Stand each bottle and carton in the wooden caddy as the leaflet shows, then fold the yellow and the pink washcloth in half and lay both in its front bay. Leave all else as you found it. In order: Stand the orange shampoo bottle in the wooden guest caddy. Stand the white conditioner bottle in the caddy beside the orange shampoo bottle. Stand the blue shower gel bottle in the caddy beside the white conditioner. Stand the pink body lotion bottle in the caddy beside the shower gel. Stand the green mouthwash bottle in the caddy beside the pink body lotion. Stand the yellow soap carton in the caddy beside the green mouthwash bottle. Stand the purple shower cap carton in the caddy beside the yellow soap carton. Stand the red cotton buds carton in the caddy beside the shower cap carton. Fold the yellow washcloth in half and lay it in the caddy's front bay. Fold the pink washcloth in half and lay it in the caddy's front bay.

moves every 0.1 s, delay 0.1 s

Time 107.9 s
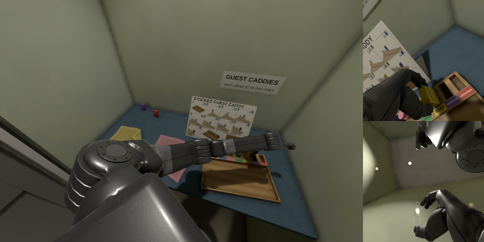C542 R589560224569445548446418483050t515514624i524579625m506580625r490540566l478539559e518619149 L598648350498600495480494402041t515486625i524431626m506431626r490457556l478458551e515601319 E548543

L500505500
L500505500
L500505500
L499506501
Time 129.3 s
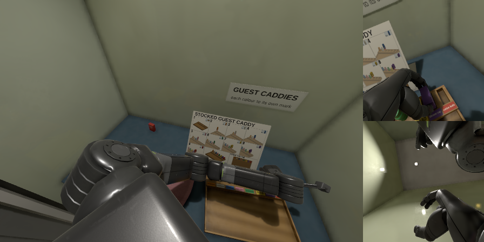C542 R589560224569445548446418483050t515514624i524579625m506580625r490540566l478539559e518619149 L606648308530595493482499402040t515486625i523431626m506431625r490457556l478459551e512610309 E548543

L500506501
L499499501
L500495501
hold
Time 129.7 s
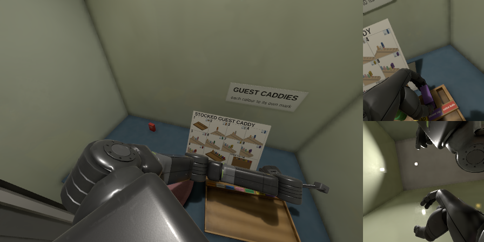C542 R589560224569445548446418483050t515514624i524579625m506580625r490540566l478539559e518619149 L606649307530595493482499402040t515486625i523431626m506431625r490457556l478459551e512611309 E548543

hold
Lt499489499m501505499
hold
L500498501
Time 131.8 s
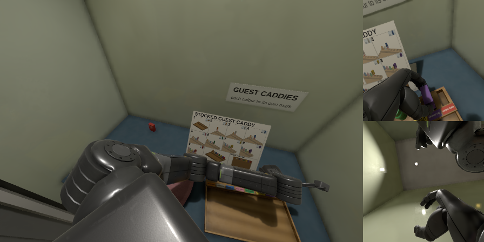C542 R589560224569445548446418483050t515514624i524579625m506580625r490540566l478539559e518619149 L606647308535594494485499401040t515486625i523431626m506431625r490457556l478459551e510612309 E548543

L499503501
L499503501
L500503501
L500503501
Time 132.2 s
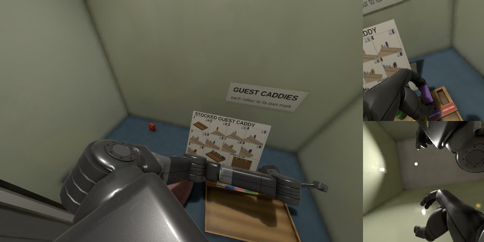C542 R589560224569445548446418483050t515514624i524579625m506580625r490540566l478539559e518619149 L606648307535594494485499401040t515486625i523431626m506431625r490457556l478459551e510612309 E548543

L500503501
L500504501
L500505501
L499505501
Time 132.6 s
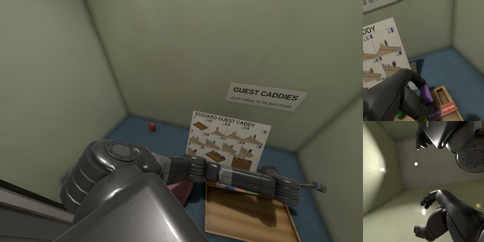C542 R589560224569445548446418483050t515514624i524579625m506580625r490540566l478539559e518619149 L606649307535594494485499401040t515486625i523431626m506431625r490457556l478459551e510612308 E548543

L500500501t499489499
L500498501
L500497501
hold
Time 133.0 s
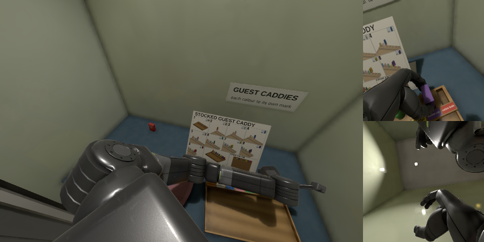C542 R589560224569445548446418483050t515514624i524579625m506580625r490540566l478539559e518619149 L606650307535594494485499401040t515486625i523431626m506431625r490457556l478459551e510613308 E548543

hold
hold
L500498501
L499494501
L499489501
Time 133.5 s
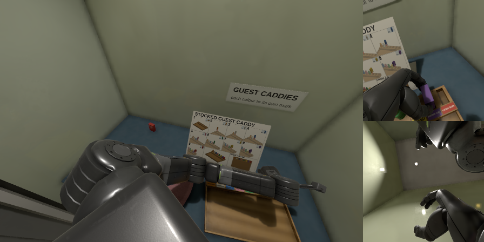C542 R589560224569445548446418483050t515514624i524579625m506580625r490540566l478539559e518619149 L606649307535594494485499401040t514486625i523431626m506431625r490457556l478459551e510613308 E548543

L499491501
L500495501
hold
hold
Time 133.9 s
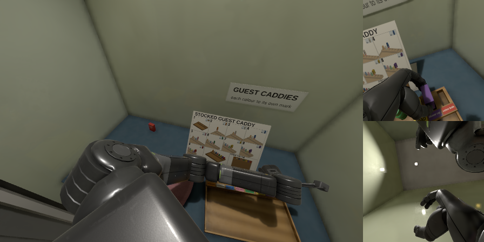C542 R589560224569445548446418483050t515514624i524579625m506580625r490540566l478539559e518619149 L606646307535593494485499401040t514486625i523431626m506431625r490457556l478459551e510612308 E548543

hold
L500500501500500499500
hold
L499501502499501498500
L499501502499501498500
L499502502499501498500
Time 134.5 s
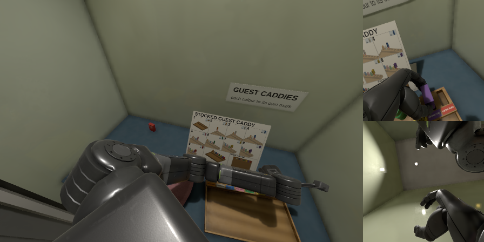C542 R589560224569445548446418483050t515514624i524579625m506580625r490540566l478539559e518619149 L606647307536593494485499401040t514486625i523431626m506431625r490457556l478459551e509612309 E548543

L500501501500501498500
L499502501500501498500
L499501501499501498500
L499501501499500498500
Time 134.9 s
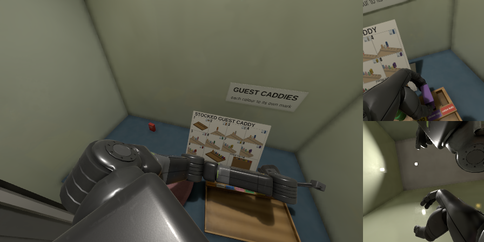C542 R589560224569445548446418483050t515514624i524579625m506580625r490540566l478539559e518619149 L606647308538592493483499401040t514486625i523431626m506431625r490457556l478459551e508613309 E548543

L499501502499500498500
L499502502499501498500
L499502502499501498500
L500501501500501498500
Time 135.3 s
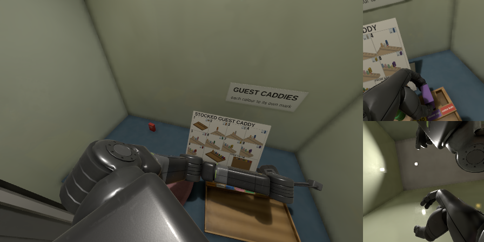C542 R589560224569445548446418483050t515514624i524579625m506580625r490540566l478539559e518619149 L606648308541591491482498402040t514486625i523431626m506431625r490457556l478459551e506614310 E548543

L500501501
L500502501500500499500
L500503501
L500504501
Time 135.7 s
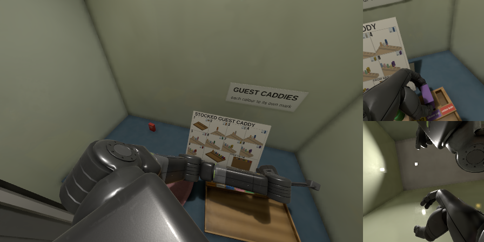C542 R589560224569445548446418483050t515514624i524579625m506580625r490540566l478539559e518619149 L606649308543590491482499402040t514486625i523431626m506431625r490457556l478459551e505615310 E548543

L500503501t502489499
L500503500
L499504500
L499505501
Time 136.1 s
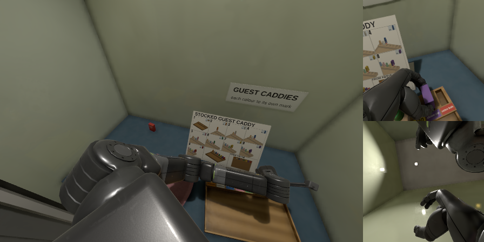C542 R589560224569445548446418483050t515514624i524579625m506580625r490540566l478539559e518619149 L606650308543590491482499402040t515486625i523431626m506432625r490457556l478459551e505615309 E548543

L500500501
hold
L501496501t499489499
hold
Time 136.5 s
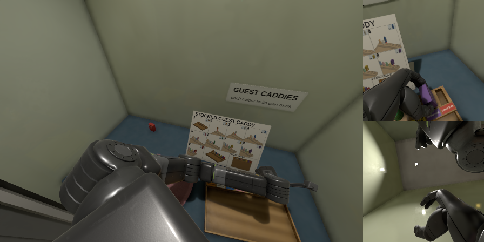C542 R589560224569445548446418483050t515514624i524579625m506580625r490540566l478539559e518619149 L606650308543590491482499402040t516486625i523431626m506432625r490457556l478459551e505615309 E548543

hold
hold
L499495501
L499492501
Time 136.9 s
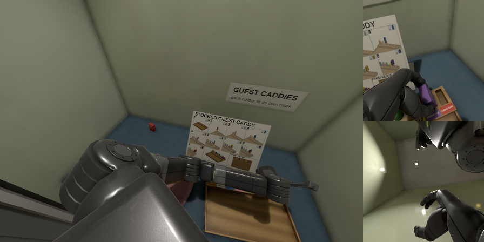C542 R589560224569445548446418483050t515514624i524579625m506580625r490540566l478539559e518619149 L606650308543590491482499402040t515486625i523431626m506431625r490457556l478459551e505615309 E548543

L500492501
L500497501
hold
hold
